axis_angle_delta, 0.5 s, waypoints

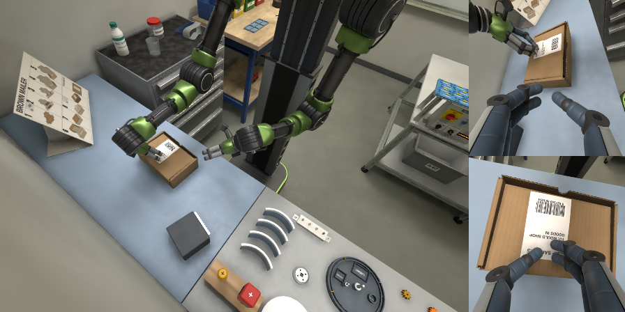R 579 -241 943, -41 10 -91, -16 97 18, 11, tips 0 -15 146, 12 14 146, -12 14 147. L 468 -31 1012, 41 -66 -63, -83 2 -56, 14, tips 0 16 145, 12 -15 146, -12 -15 147. Base. Camera 828 300 1711, -49 -29 -82, -59 80 7

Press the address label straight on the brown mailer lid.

right position: -1.6 -0.2 -1.2; rotation: -0.04 -0.88 0.47 6.4; gripper: 2.7; thumb: 0.0 -1.5 0.4; index: 0.0 0.0 0.0; middle: 0.0 0.0 0.0
left position: 0.2 -0.2 -0.2; rotation: 0.47 0.88 0.00 0.1; thumb: 0.0 0.0 0.0; index: 0.0 0.0 0.0; middle: 0.0 0.1 0.0
base: 0.0 0.0 0.0
